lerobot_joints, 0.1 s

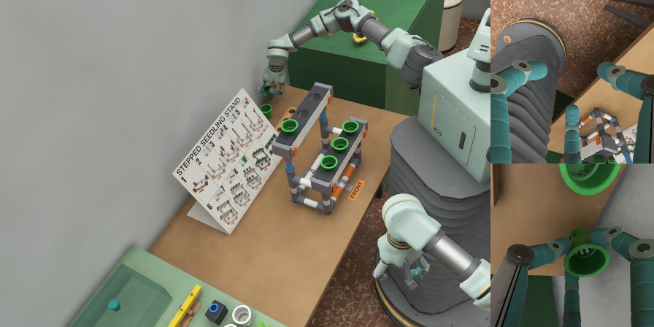R joints 115 90 -135 76 -115 67 -145, 356 -731 60, 16 -22 -96, 44 -85 28, 31, tips 0 -10 146, 26 15 146, -27 15 146. L joints 94 52 -72 118 -124 131 33, 415 237 271, -1 -6 -100, 98 20 -2, 62, tips 0 39 146, 34 -19 146, -34 -20 146. Torso joints 330. Base. Camera 747 670 1329, -9 -65 -75, -91 36 -20
{"right_j1.pos": 114.5, "right_j2.pos": 90.1, "right_j3.pos": -135.5, "right_j4.pos": 76.5, "right_j5.pos": -115.4, "right_j6.pos": 67.3, "right_j7.pos": -145.4, "right_grip.pos": 22, "right_thumb_x.pos": 0.0, "right_thumb_y.pos": -9.8, "right_thumb_z.pos": 145.7, "right_index_x.pos": 26.3, "right_index_y.pos": 14.7, "right_index_z.pos": 146.2, "right_middle_x.pos": -27.3, "right_middle_y.pos": 15.1, "right_middle_z.pos": 146.3, "left_j1.pos": 93.7, "left_j2.pos": 52.0, "left_j3.pos": -72.1, "left_j4.pos": 117.9, "left_j5.pos": -123.8, "left_j6.pos": 130.7, "left_j7.pos": 32.9, "left_grip.pos": 43, "left_thumb_x.pos": 0.0, "left_thumb_y.pos": 38.7, "left_thumb_z.pos": 146.0, "left_index_x.pos": 33.6, "left_index_y.pos": -19.3, "left_index_z.pos": 146.3, "left_middle_x.pos": -33.5, "left_middle_y.pos": -19.6, "left_middle_z.pos": 145.9, "t1.pos": 330.4, "forward.pos": 0.0, "left.pos": 0.0, "turn_left.pos": 0.0}

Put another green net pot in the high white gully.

{"right_j1.pos": 119.2, "right_j2.pos": 94.9, "right_j3.pos": -125.9, "right_j4.pos": 86.0, "right_j5.pos": -128.8, "right_j6.pos": 85.2, "right_j7.pos": -147.8, "right_grip.pos": 11, "right_thumb_x.pos": 0.0, "right_thumb_y.pos": -5.4, "right_thumb_z.pos": 143.7, "right_index_x.pos": 18.9, "right_index_y.pos": 11.3, "right_index_z.pos": 144.2, "right_middle_x.pos": -18.4, "right_middle_y.pos": 11.1, "right_middle_z.pos": 144.3, "left_j1.pos": 93.7, "left_j2.pos": 52.0, "left_j3.pos": -72.1, "left_j4.pos": 117.9, "left_j5.pos": -123.7, "left_j6.pos": 130.7, "left_j7.pos": 32.9, "left_grip.pos": 43, "left_thumb_x.pos": 0.0, "left_thumb_y.pos": 38.0, "left_thumb_z.pos": 146.0, "left_index_x.pos": 33.3, "left_index_y.pos": -19.2, "left_index_z.pos": 146.3, "left_middle_x.pos": -33.0, "left_middle_y.pos": -19.6, "left_middle_z.pos": 145.9, "t1.pos": 330.4, "forward.pos": 0.0, "left.pos": -0.2, "turn_left.pos": 0.0}
